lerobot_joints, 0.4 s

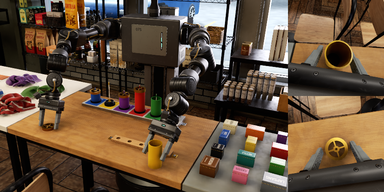R joints 90 16 -110 47 -56 1 126, 763 -250 16, 38 0 -93, 0 -100 0, 73. L joints 86 21 -109 38 -29 7 103, 856 297 54, 68 -18 -71, -26 -97 0, 68. Torso joints 657. Base. Camera 1736 603 669, -86 -34 -38, -37 93 1
{"right_j1.pos": 90.1, "right_j2.pos": 15.7, "right_j3.pos": -110.2, "right_j4.pos": 47.1, "right_j5.pos": -56.5, "right_j6.pos": 1.1, "right_j7.pos": 125.5, "right_grip.pos": 67, "left_j1.pos": 86.1, "left_j2.pos": 21.3, "left_j3.pos": -108.8, "left_j4.pos": 37.7, "left_j5.pos": -29.1, "left_j6.pos": 7.0, "left_j7.pos": 102.5, "left_grip.pos": 62, "t1.pos": 657.3, "forward.pos": 0.0, "left.pos": 0.0, "turn_left.pos": 0.0}

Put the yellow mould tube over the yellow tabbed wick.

{"right_j1.pos": 90.1, "right_j2.pos": 15.7, "right_j3.pos": -110.3, "right_j4.pos": 47.1, "right_j5.pos": -56.5, "right_j6.pos": 1.2, "right_j7.pos": 125.5, "right_grip.pos": 67, "left_j1.pos": 86.2, "left_j2.pos": 21.2, "left_j3.pos": -108.9, "left_j4.pos": 37.4, "left_j5.pos": -29.2, "left_j6.pos": 7.1, "left_j7.pos": 102.5, "left_grip.pos": 41, "t1.pos": 657.3, "forward.pos": -0.1, "left.pos": 0.0, "turn_left.pos": 0.0}
